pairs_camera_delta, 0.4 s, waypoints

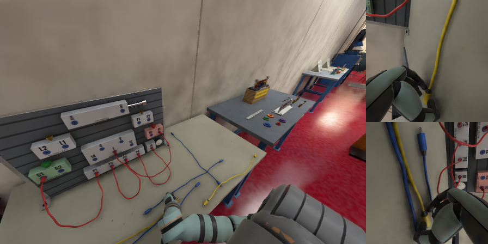R -33 374 577, 40 48 78, -63 -46 62, 12, tips 14 22 90, 14 57 92, 5 36 62. L -413 528 323, -41 90 10, 76 40 -52, 12, tips 14 -22 90, 14 -57 92, 5 -37 62. Base. Head -38 31. Camera 638, 5 -82 -57

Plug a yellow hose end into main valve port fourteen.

R: position x=+1 y=+0 z=-2 rotation rx=-0.3 ry=+0.1 rz=+0.4 grip=-9 thumb thumb_x=+1 thumb_y=+5 thumb_z=+0 index index_x=+1 index_y=-9 index_z=+0 middle middle_x=+0 middle_y=+0 middle_z=+0 | L: position x=+0 y=+0 z=+0 rotation rx=-0.6 ry=+0.5 rz=+0.2 grip=-8 thumb thumb_x=+1 thumb_y=-5 thumb_z=+0 index index_x=+1 index_y=+8 index_z=+0 middle middle_x=+0 middle_y=+1 middle_z=-1 | base forward=+0 left=+0 turn_left=+0.0
